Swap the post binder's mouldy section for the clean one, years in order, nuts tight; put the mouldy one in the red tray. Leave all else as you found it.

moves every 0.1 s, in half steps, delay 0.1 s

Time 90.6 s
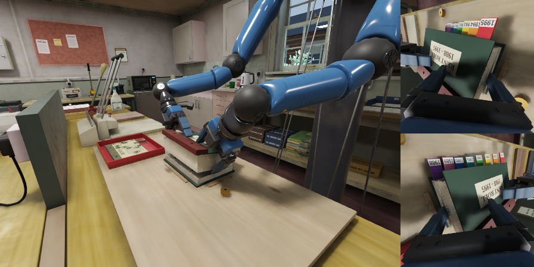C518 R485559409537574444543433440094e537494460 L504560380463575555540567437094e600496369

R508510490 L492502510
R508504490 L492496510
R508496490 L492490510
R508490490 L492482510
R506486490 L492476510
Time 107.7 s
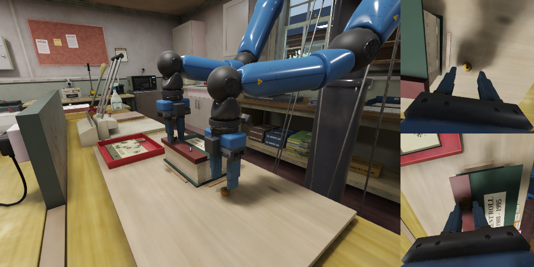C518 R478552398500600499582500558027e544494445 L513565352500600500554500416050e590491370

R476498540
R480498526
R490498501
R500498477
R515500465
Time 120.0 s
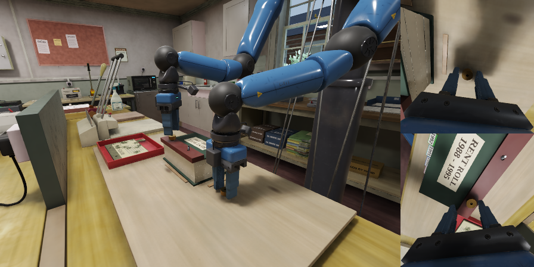C518 R474546408499600499485499401050e544495449 L514574353500600500554500416038e588490370

R471482605502416499500 L501502502
R472486601502418499500 L501500502500498500500
R478488585501430498500
R485492560502450499500
R491494536502470499500
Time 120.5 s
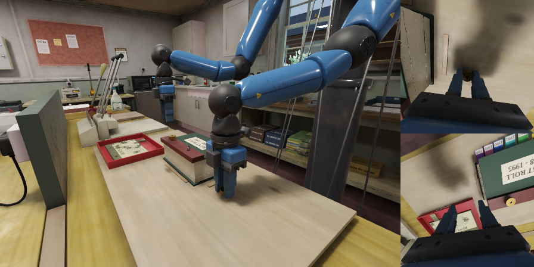C518 R467542433500600499550499413050e542496458 L514574354500600500555500416024e588490370

R498498515502486499500 L501500498500498500494
R499498502 L500496500
L500486500500492500500
L500470500500484500500
L500442500500472500500
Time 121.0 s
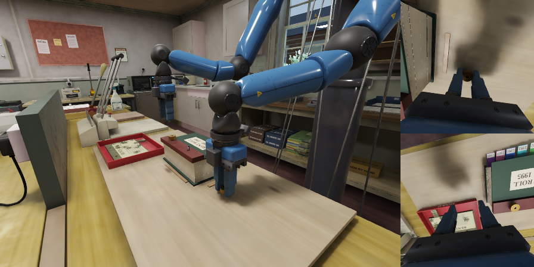C518 R467542435500600500555500417050e542496459 L514571353500600500561500420024e589491370

L498418501500460500500
L491412506500452500500
L484418517499444498500
L472438528499424498500
L463462539500406500500
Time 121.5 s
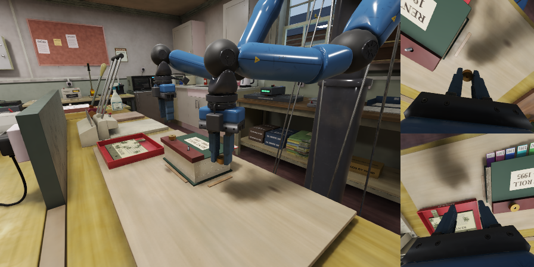C518 R467542434500600500555500417050e542496459 L510550357500600500593500462024e589490371

L455480548500398500500
L451490555500396500500
L447492558501394502500
L451494555501400502500
L462500544501424502500
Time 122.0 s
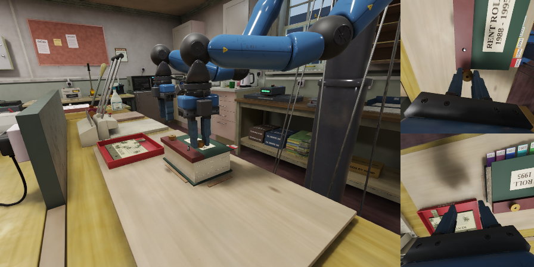C518 R467542435500600500555500417050e542496459 L496546371500600500583500556024e576480377

L474502528501450502500
L489502511501476502500
hold
L502500499500498500500
hold
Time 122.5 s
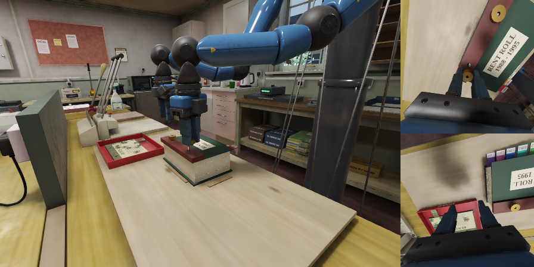C518 R467542434500600500555500417050e542496459 L493547375500600500567500574024e572477378

hold
L491502513
L484504523
L488504518
hold
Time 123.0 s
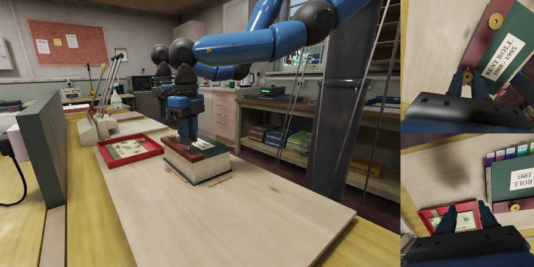C518 R467542435500600500555500416050e542496459 L491548378500600500567500574024e569473380

hold
hold
hold
hold
hold
hold
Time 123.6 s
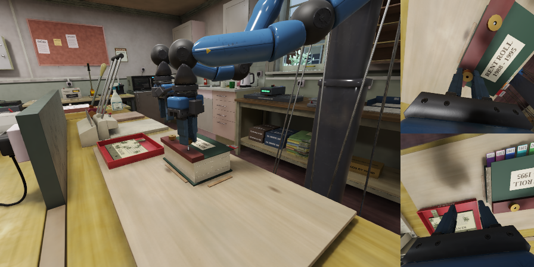C518 R467542434500600500555500417050e542496459 L491548378500600500567500574024e569473380

hold
hold
hold
L500500500
L500502500
L500504500
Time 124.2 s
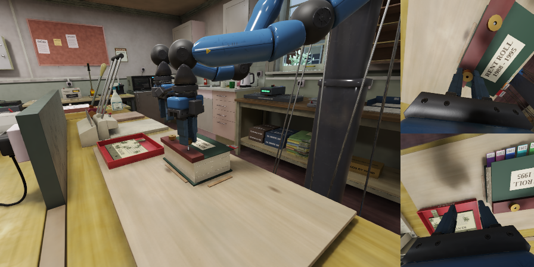C518 R467542435500600500555500417050e542496459 L491548378500600500567500574024e569473380

L500506500
hold
L502502499
hold
hold
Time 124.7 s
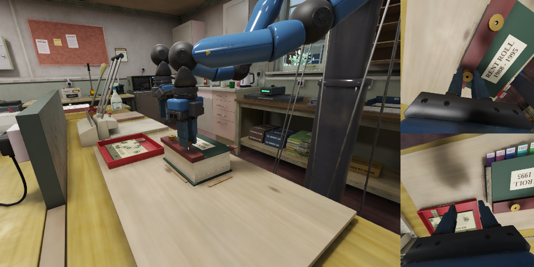C518 R467542435500600500555500417050e542496459 L491549378500600500567500574024e569473380

hold
L500496500
L500492500
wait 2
L501498502
hold
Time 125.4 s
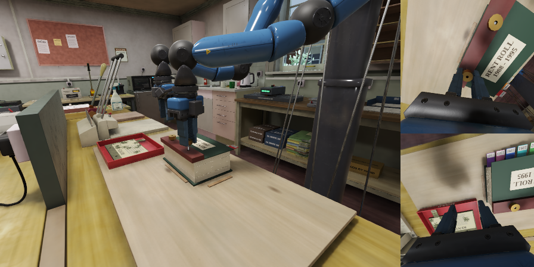C518 R467542435500600500555500417050e542496459 L491548378500600500567500574024e569473380

hold
L500500500
L500502500
L500504500
L500504500
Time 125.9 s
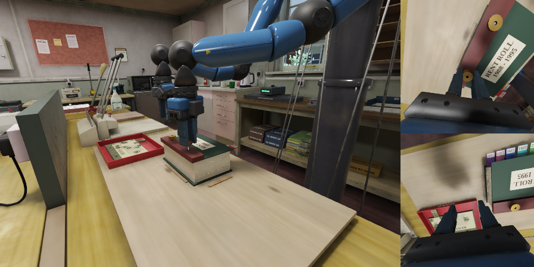C518 R467542435500600500555500416050e542496459 L491549378500600500567500574024e569473380

L500504500
hold
L502502501
hold
hold
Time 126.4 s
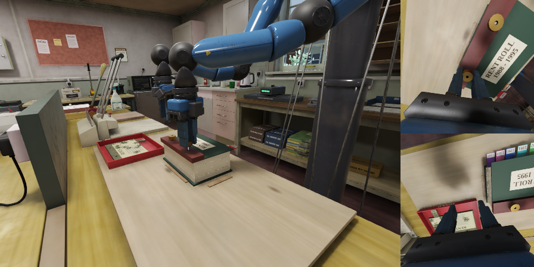C518 R467542434500600500555500417050e542496459 L491549378500600500567500574024e569473380

hold
L500500500
L498502499
hold
L499498498
L501498498
L504500499
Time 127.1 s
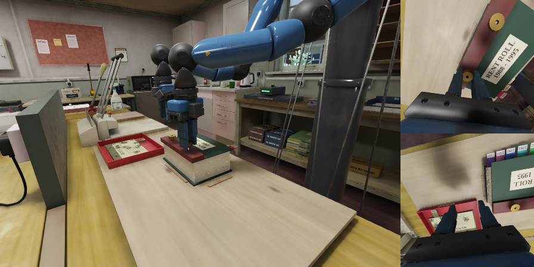C518 R467542435500600500555500416050e542496459 L491550378500600500567500574024e569473379

L502500501
L501500504
L501500504
L499500504
L497502503
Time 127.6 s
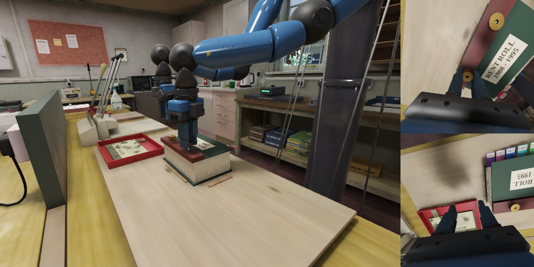C518 R467542434500600500555500417050e542496459 L491550378500600500567501574024e569473380

hold
L498498501
L500498500
L500500500
hold
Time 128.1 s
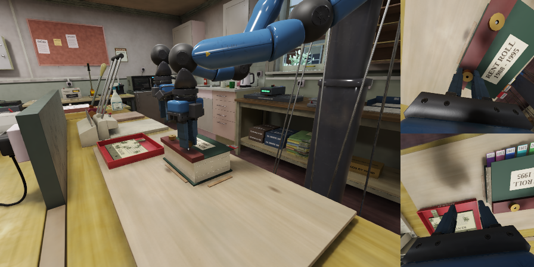C518 R467542435500600500555500416050e542496459 L491550378500600500567500574024e568472380

hold
L500502500500546500500
L500504500500590500500
L500504500500604500500
L501504502500598500510
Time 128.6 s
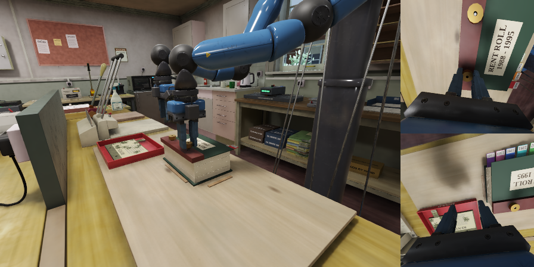C518 R467542435500600500555500416050e542496459 L491551378500600500596500528024e568472380

L501502502502560499504
L501500502502522499500
L501498502
hold
hold
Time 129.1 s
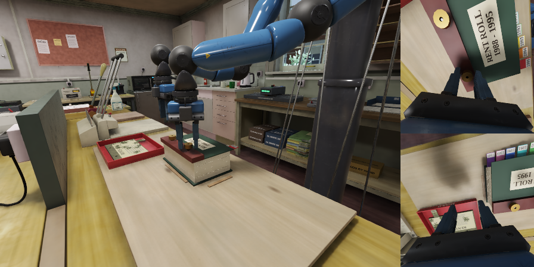C518 R467542435500600500555500416050e542496459 L491551378500600500600500501028e568472380

hold
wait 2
L494502487
L493504475
L498502469
L503502472
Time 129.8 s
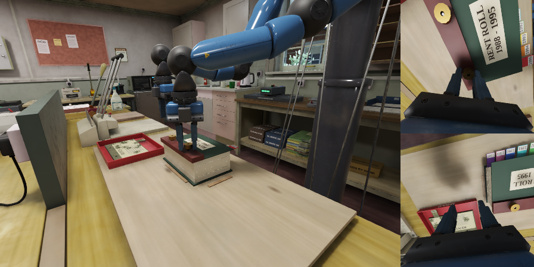C518 R467542435500600500555500416050e542496459 L490552375500600500600500501028e566469377

L509502494
L511502518
L507500540
L504498553
L502498547
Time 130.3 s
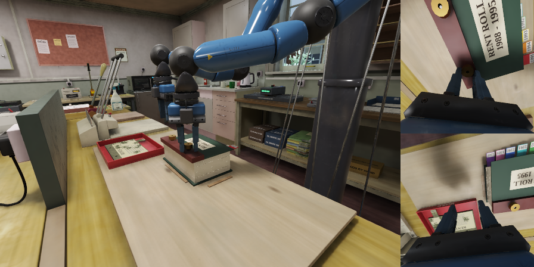C518 R467542434500600500555500417050e542496459 L491552378500600500600500502028e569473380

L497498534
L492498508
L488498480
L493500460
L494500448
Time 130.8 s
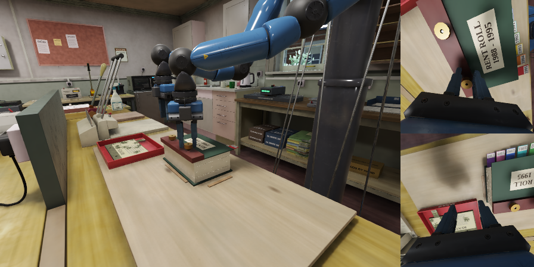C518 R467542435500600500555500416050e542496459 L490552381501600500600499502028e565468380

L498500453
L503500466
L508500492
L512500520
L509498539
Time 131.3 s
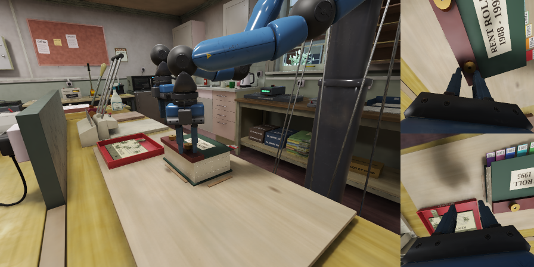C518 R467542434500600500555500417050e542496459 L491552373500600501600500502028e569473378

L505498550
L501498548
L497496534
L491496506
L490500480
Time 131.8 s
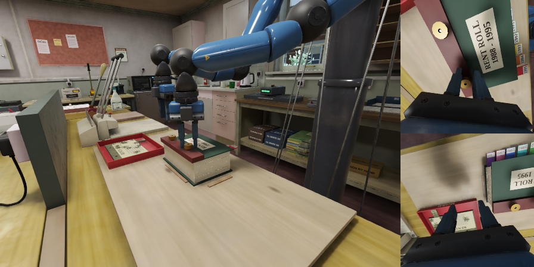C518 R467542435500600500555500416050e542496459 L491552383500600500600500502028e567470382

L493500460
L495502450
L499500452
L503500466
L509500494
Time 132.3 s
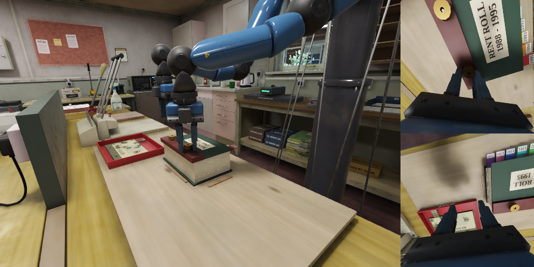C518 R467542435500600500555500417050e542496459 L490552373500600501600500502028e567470377

L512500520
L509500539
L505498550
L501498548
L497498534
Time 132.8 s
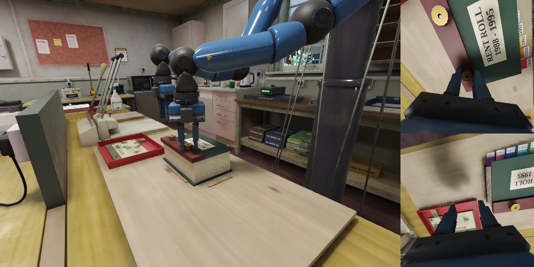C518 R467542434500600500555500417050e542496459 L491552380500600500600500502028e568472381

L491498506
L490498480
L493500460
L495500450
L498500455
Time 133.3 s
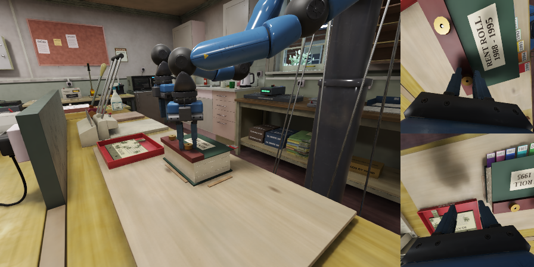C518 R467542435500600500555500416050e542496459 L490552378501600500600499502028e566469379

L503500466
L508500492
L512500520
L509498539
L505498550
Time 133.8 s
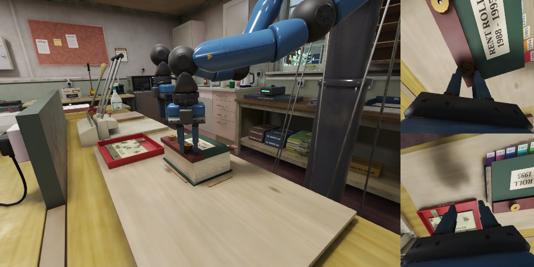C518 R467542434500600500555500417050e542496459 L491552375500600500600500502028e569473379

L501498548
L497498534
L491498505
L490498480
L493500460
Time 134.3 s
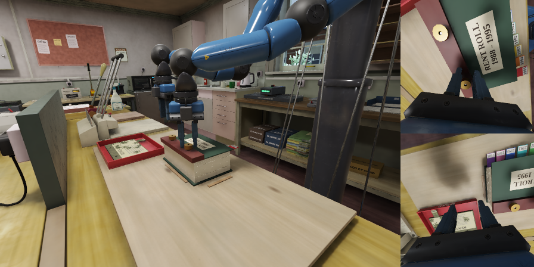C518 R467542435500600500555500416050e542496459 L490552382500600500600500501028e566469381

L495500450
L498500455
L503500466
L508500492
L512500520
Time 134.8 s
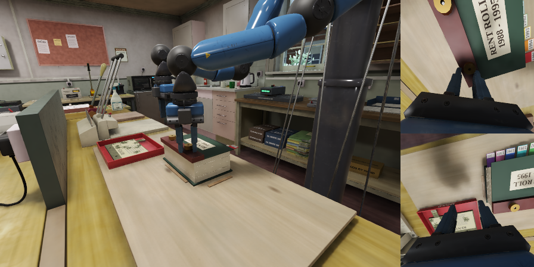C518 R467542434500600500555500417050e542496459 L491552372500600501600500502028e568472377

L509498539
L505498550
L501498548
L497498534
L491496506
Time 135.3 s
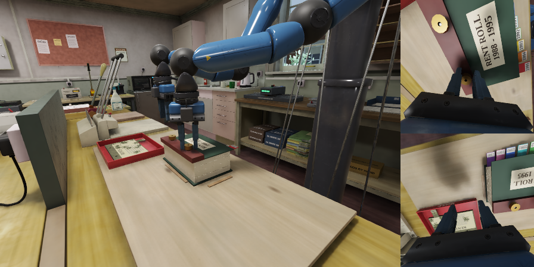C518 R467542434500600500555500416050e542496459 L491552383500600500600500502028e568471382

L488498480
L493500460
L495502445
L498500449
L503500464
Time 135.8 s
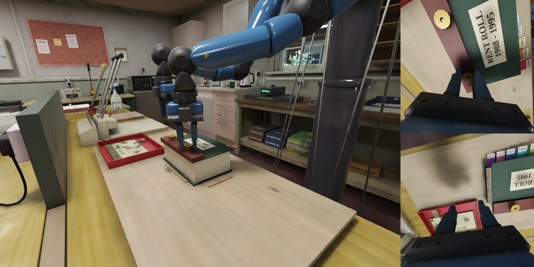C518 R467542435500600500555500416050e542496459 L490552376501600501600499502028e566469377

L508500492
L514500519
L509498539
L504498553
L500500554
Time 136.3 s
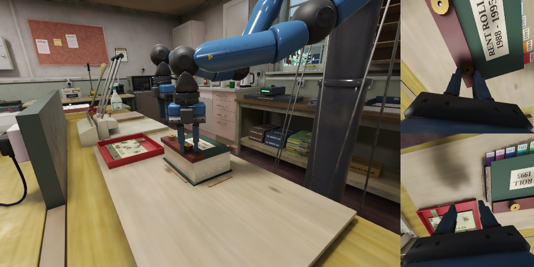C518 R467542434500600500555500417050e542496459 L491552377500600500600500502028e569473380

L495500536
L492498508
L489498484
L493500483
hold
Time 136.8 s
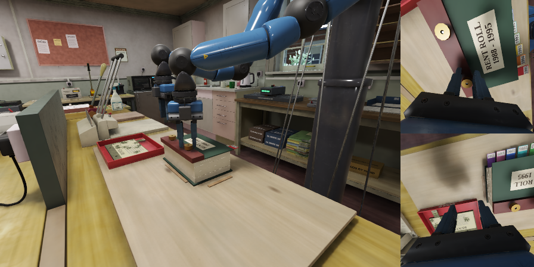C518 R467542435500600500555500416050e542496459 L490552383501600501600499501028e565468381

hold
L496500464
L497500443
L498500440
L504500460
